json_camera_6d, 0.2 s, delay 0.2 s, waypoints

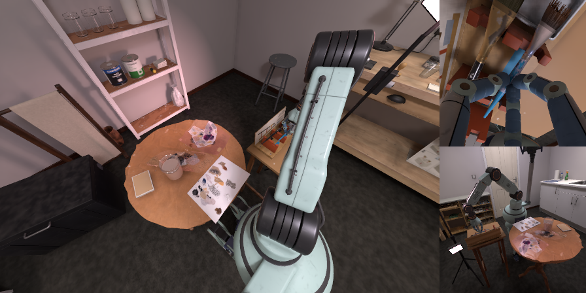R 382 -81 817, -10 65 75, 70 59 -41, 2, tips 0 -13 147, 7 4 146, -5 4 146. Base. Head -45 55. Camera 665, 0 -57 -82
{"arm": {"position": [0.382, -0.081, 0.817], "rotation": [0.710, -0.485, 0.511, 0.698, 0.585, -0.413], "gripper": 0.002, "thumb": [0.000, -0.013, 0.147], "index": [0.007, 0.004, 0.146], "middle": [-0.005, 0.004, 0.146]}, "base": [0.000, 0.000, 0.000], "head": [-0.785, 0.961]}

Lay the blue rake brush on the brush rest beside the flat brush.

{"arm": {"position": [0.382, -0.081, 0.817], "rotation": [0.710, -0.485, 0.511, 0.698, 0.585, -0.414], "gripper": 0.025, "thumb": [0.000, -0.020, 0.147], "index": [0.017, 0.010, 0.147], "middle": [-0.017, 0.010, 0.147]}, "base": [0.000, 0.000, 0.000], "head": [-0.783, 0.961]}
